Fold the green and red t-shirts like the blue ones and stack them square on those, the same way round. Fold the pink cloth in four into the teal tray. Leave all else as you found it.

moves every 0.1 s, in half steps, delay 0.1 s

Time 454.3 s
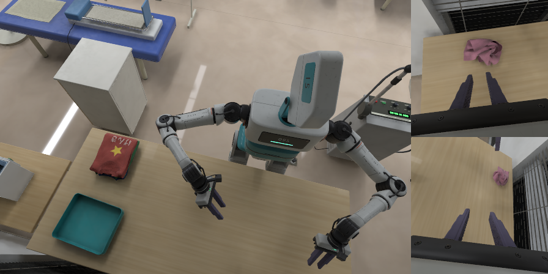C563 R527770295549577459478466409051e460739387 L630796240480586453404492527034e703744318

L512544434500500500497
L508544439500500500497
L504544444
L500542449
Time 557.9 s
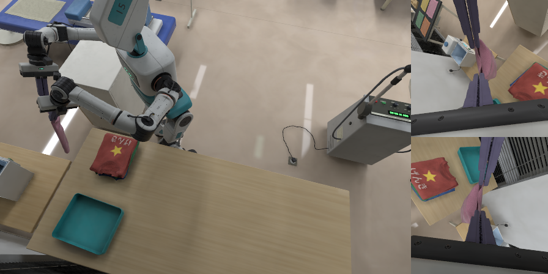C563 R333720402487580441431450448003e326708504 L346721385440580502569550552002e453699366

B457500500
B470500500
B485500500
B496500504
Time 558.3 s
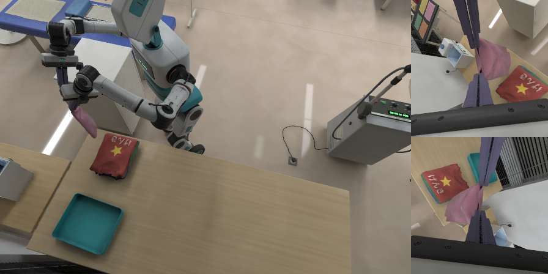C563 R347720413486579441431449448003e337708513 L360720396440580501569551552002e465699374

B500500513
B498500526
L503498499 B494500538
R504498500 L504498500 B492500549
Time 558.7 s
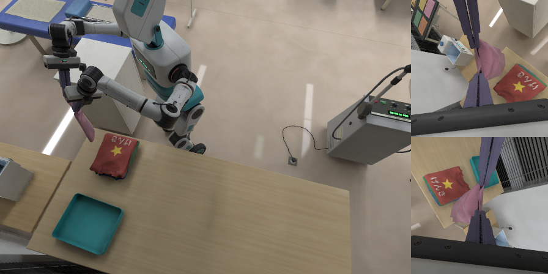C563 R351721407490580440434450444003e337708505 L365721391441580498566550556002e474699376

L504498500 B491499559
R501500498 B490499567
B489499572
R503500499500498500500 L503500499500498500500 B488500574
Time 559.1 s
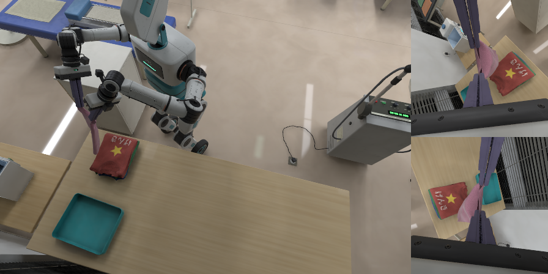C563 R373720393501580440445450433003e341708485 L390721379442580488554550567002e501699386

B488500575
L500500500 B489499573
B490499569
B491499563
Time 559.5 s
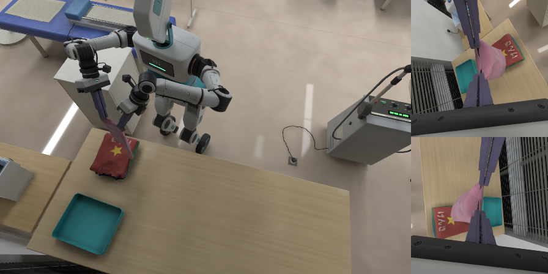C563 R403720381515580442463450422003e351708464 L423721372446580474537550578002e528699402

B492499555
R499500502 B493500545
L497500501 B495500534
R497500501 B497500521
